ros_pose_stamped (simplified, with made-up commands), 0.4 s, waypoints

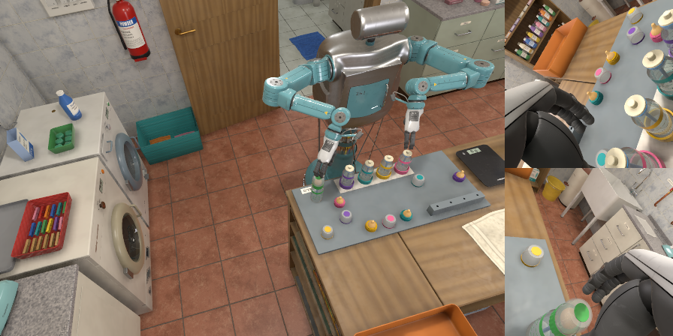R 496 -366 1064, -1 0 -100, 60 -80 0, 57, tips 15 10 124, 21 83 126, 4 83 126. L 454 16 1061, 6 10 -99, -88 47 0, 62, tips 15 -8 125, 21 -86 125, 4 -85 125. Base. Camera 1231 -758 2063, -64 9 -76, 24 97 -9
right_pose: {position: {x: 0.4963, y: -0.3662, z: 1.0640}, orientation: {x: -0.949, y: -0.316, z: 0.003, w: 0.001}}
right_gripper: {position: 0.0574}
right_thumb: {thumb_x: 0.0153, thumb_y: 0.0105, thumb_z: 0.1243}
right_index: {index_x: 0.0213, index_y: 0.0827, index_z: 0.1256}
right_middle: {middle_x: 0.0037, middle_y: 0.0830, middle_z: 0.1256}
left_pose: {position: {x: 0.4543, y: 0.0161, z: 1.0610}, orientation: {x: -0.512, y: 0.857, z: 0.029, w: 0.050}}
left_gripper: {position: 0.0622}
left_thumb: {thumb_x: 0.0153, thumb_y: -0.0081, thumb_z: 0.1246}
left_index: {index_x: 0.0213, index_y: -0.0856, index_z: 0.1252}
left_middle: {middle_x: 0.0036, middle_y: -0.0851, middle_z: 0.1250}
base: {forward: 0.0000, left: 0.0000, turn_left: 0.000}

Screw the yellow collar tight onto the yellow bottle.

right_pose: {position: {x: 0.5590, y: -0.3262, z: 1.0352}, orientation: {x: -0.887, y: -0.462, z: 0.001, w: 0.002}}
right_gripper: {position: 0.0580}
right_thumb: {thumb_x: 0.0154, thumb_y: 0.0105, thumb_z: 0.1243}
right_index: {index_x: 0.0212, index_y: 0.0825, index_z: 0.1256}
right_middle: {middle_x: 0.0037, middle_y: 0.0828, middle_z: 0.1256}
left_pose: {position: {x: 0.4419, y: -0.0039, z: 1.0407}, orientation: {x: -0.349, y: 0.918, z: 0.068, w: 0.178}}
left_gripper: {position: 0.0626}
left_thumb: {thumb_x: 0.0155, thumb_y: -0.0075, thumb_z: 0.1245}
left_index: {index_x: 0.0210, index_y: -0.0860, index_z: 0.1252}
left_middle: {middle_x: 0.0037, middle_y: -0.0855, middle_z: 0.1250}
base: {forward: 0.0001, left: 0.0002, turn_left: 0.000}
